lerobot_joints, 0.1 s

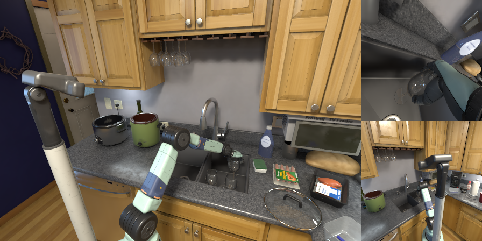R joints -27 43 -11 78 1 13 8, 710 242 880, 17 3 -99, 96 22 17, 65, tips 15 5 124, 21 84 125, 3 85 125, -12 81 122, -28 84 110. Camera -17 -574 1659, 36 84 -40, 91 -41 -4
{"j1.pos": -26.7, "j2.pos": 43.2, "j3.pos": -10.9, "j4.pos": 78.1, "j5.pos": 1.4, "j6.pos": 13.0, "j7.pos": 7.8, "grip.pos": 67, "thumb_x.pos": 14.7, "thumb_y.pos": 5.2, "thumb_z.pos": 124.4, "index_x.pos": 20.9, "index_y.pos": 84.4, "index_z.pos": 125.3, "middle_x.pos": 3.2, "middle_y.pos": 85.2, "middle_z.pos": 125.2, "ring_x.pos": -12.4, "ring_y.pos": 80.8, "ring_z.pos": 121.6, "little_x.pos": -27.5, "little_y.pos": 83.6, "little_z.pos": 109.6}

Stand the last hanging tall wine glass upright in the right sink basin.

{"j1.pos": -26.6, "j2.pos": 43.3, "j3.pos": -10.8, "j4.pos": 78.0, "j5.pos": 1.4, "j6.pos": 13.3, "j7.pos": 7.7, "grip.pos": 73, "thumb_x.pos": 14.7, "thumb_y.pos": 1.2, "thumb_z.pos": 124.4, "index_x.pos": 20.9, "index_y.pos": 88.5, "index_z.pos": 125.3, "middle_x.pos": 3.2, "middle_y.pos": 89.3, "middle_z.pos": 125.2, "ring_x.pos": -12.3, "ring_y.pos": 84.9, "ring_z.pos": 121.6, "little_x.pos": -27.5, "little_y.pos": 86.7, "little_z.pos": 109.5}
